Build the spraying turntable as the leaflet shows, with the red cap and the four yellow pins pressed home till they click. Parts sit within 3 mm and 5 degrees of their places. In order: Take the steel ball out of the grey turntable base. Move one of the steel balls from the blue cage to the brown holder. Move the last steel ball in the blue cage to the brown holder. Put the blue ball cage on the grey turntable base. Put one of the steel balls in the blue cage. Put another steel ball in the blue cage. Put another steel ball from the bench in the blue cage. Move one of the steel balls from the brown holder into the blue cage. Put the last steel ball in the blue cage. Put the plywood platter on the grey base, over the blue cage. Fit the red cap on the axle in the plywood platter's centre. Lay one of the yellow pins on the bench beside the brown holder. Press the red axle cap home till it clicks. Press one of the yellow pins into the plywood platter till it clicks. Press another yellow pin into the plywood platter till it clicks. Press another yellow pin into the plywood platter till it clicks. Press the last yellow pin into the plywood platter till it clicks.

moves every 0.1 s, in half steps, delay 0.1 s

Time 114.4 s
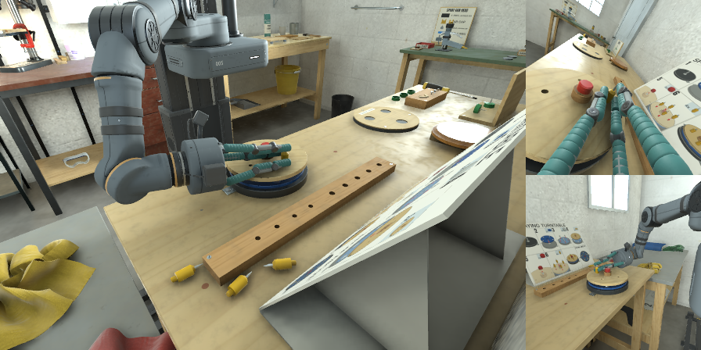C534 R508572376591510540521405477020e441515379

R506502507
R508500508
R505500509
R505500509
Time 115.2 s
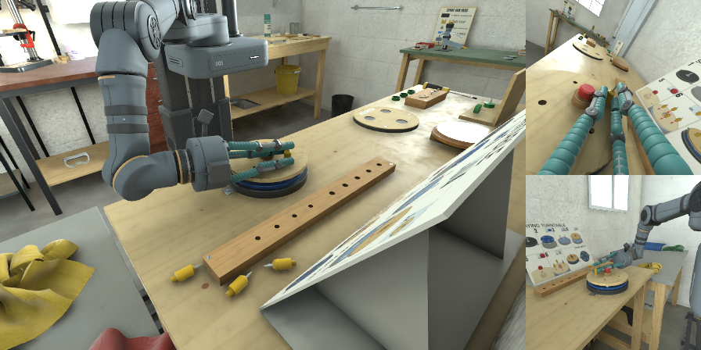C534 R509572378591510540521405477026e442514379

hold
R500498500
hold
hold
hold
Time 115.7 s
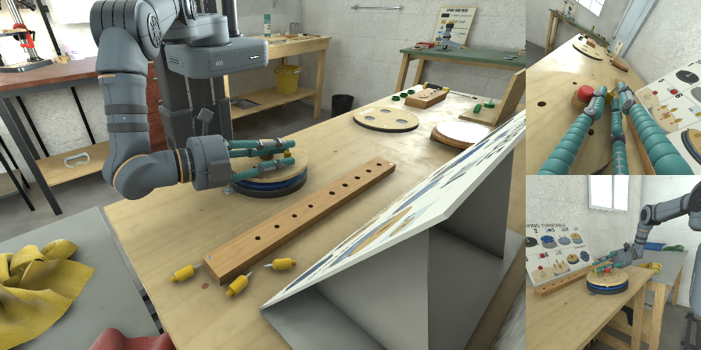C534 R510571378591510540521405477026e442513379

R486492496
R476482490
R475472483498502506500
R484466476492502514535
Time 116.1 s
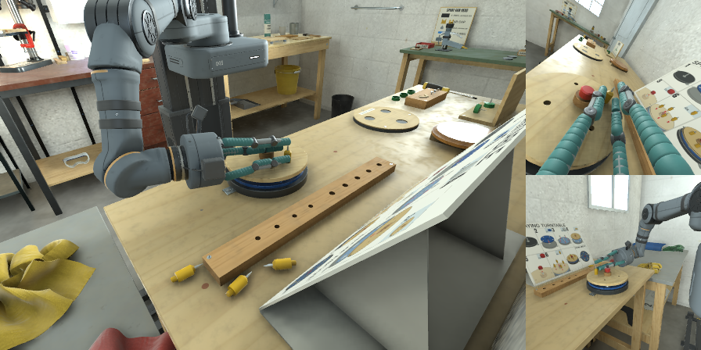C534 R506569377591511540522405477027e440512379

R493468456487502525500
R496478435483500534500
R497490427479502539500
R499500428477502542500
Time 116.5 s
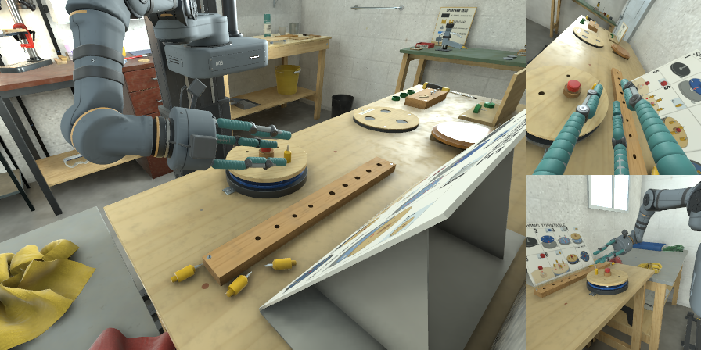C534 R504563366587534536541410487047e440497379

R502506431476504544500
R503510432475504543500
R503512434475504543500
R503514434474504545500
